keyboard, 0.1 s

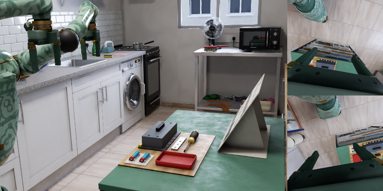R -344 162 1159, 0 100 0, 40 0 92, 110. L -257 187 1601, 0 100 0, 40 1 92, 110. Base. Camera 568, -1 24 97, 100 3 0

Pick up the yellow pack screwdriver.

B 2 3 0.0
